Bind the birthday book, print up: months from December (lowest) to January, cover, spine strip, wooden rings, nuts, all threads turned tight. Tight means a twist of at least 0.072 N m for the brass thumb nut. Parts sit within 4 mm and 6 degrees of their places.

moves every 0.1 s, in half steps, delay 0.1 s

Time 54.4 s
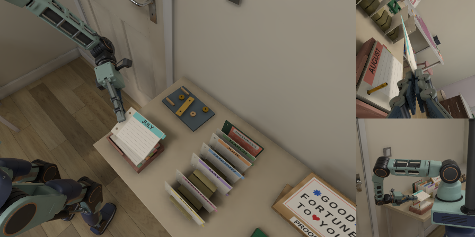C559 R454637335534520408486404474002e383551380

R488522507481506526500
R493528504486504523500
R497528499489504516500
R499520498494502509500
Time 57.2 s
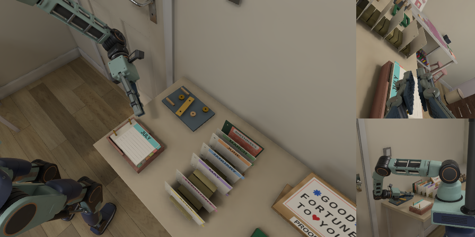C559 R470635340539527412470413460008e388551378

R570500484524498474500e510498497
R570500484526498473500
R570502484526498473500
R570504484527500475500
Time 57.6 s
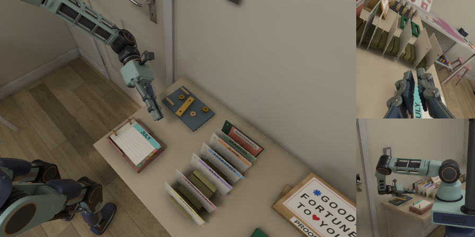C559 R485635336546534418454430445008e391550377

R570506484527500475500
R568508485528500473500
R564512487528500476500
R566516486530502477500
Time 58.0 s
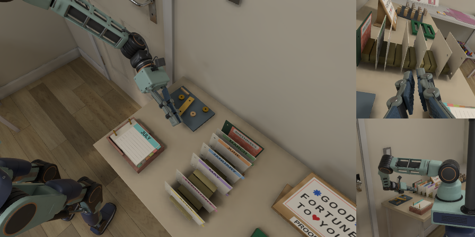C559 R500637333552541425442453434008e397551375

R564522487530502477500
R562522486529502478500
R557526486528504481500
R556524487528504481500
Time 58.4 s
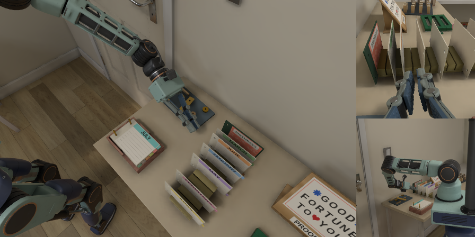C559 R514641330557547433434479428008e404554372

R547522488523502484500
R532516495516500488500
R515508498509500495500
R503502498503500498500
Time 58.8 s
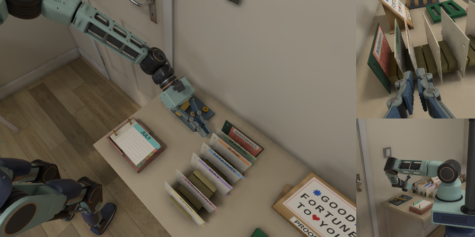C559 R523646328561551439431497428008e409557369

hold
hold
R510508489
R520516479498500501500
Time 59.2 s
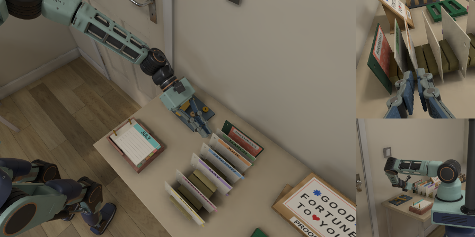C559 R523646328562551440431498428008e410557368

R522520475
R519516481
R510510489
hold
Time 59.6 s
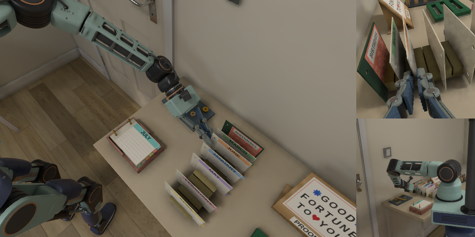C559 R528650323561551439431497428008e414561365

hold
R500498500500500500492
hold
hold
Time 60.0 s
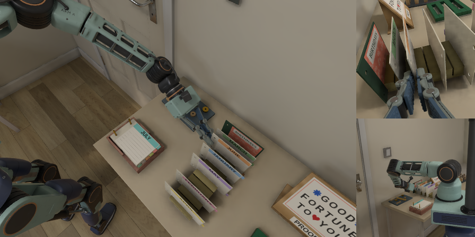C559 R528650323561551439431497428003e414561365

hold
hold
hold
R500496500
R495478503
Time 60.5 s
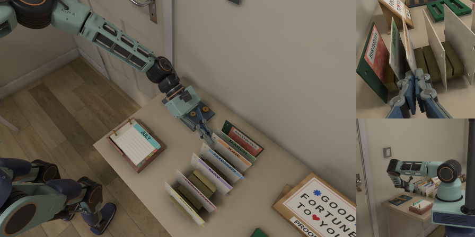C559 R528650323561551439431497428002e414561365

R487456513e482468516
R463452536498500501500e458462528
R439456558497500502500
R428464570495500503500
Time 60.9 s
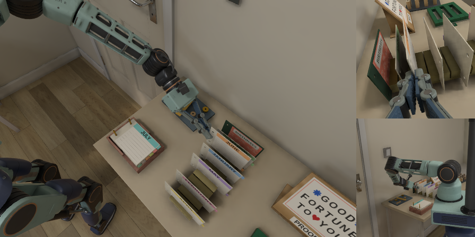C559 R524642326561551440431497427002e410555369

R424472572495502503500
R422472573495502503500
R423474570493500504500
R428482548483498510500
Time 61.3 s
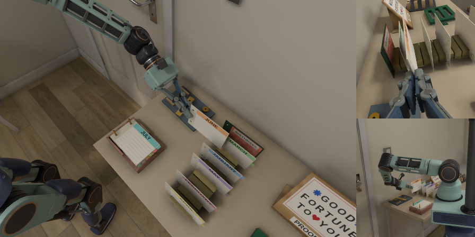C559 R508635342561550438432493427002e395547375

R432492523474496516500
R443500502470496520500
R451504492470498523500e489512505
R455506487470498523500
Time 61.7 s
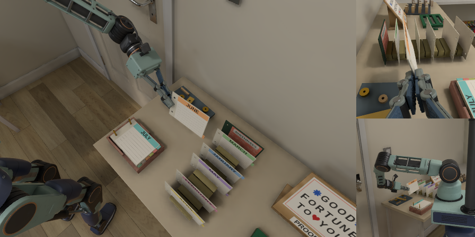C559 R493632348558546432436474428002e387545378

R454506486470498523500
R454506486471498525500
R457506486471498525500
R457506486471500525500
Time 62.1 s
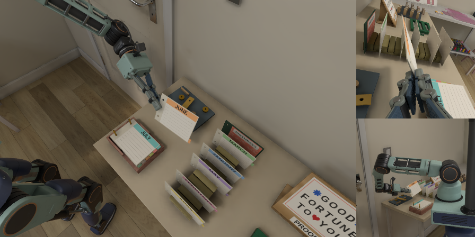C559 R483633345552539424444447436002e385547379

R454506486472500527500
R454506486473502528500
R454506486474502527500
R455506487474502527500
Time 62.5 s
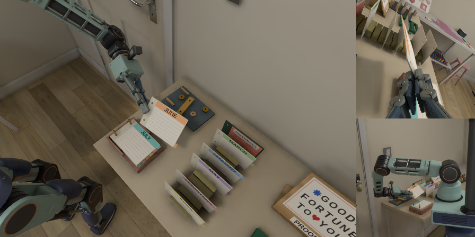C559 R473635342545531416458425449002e385549379

R455504487474504527500
R454506486475504529500
R456506485475504529500
R457506486476506531500
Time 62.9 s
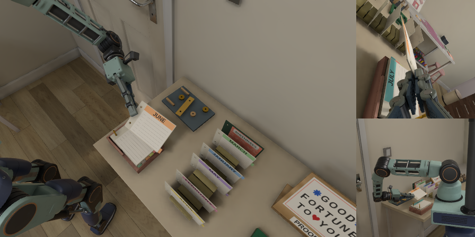C559 R463636340538524410475410466002e385551379

R458510488478506530500
R463516490480506529500
R471522492481506526500e510540497
R485528495485506521500
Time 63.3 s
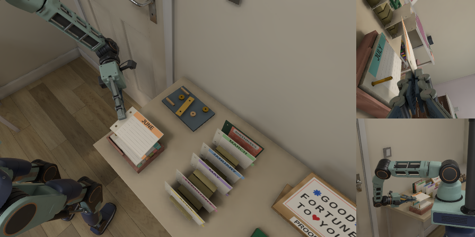C559 R453638337530515406496402483002e387556379

R495528499489504516500
R500518500
R502508499499500503500
R500500500
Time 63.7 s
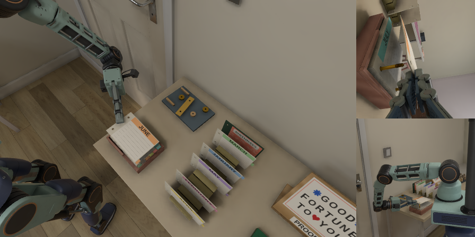C559 R451644336525510404507401491002e390564377

hold
hold
hold
R500504500
R500508500501500502500
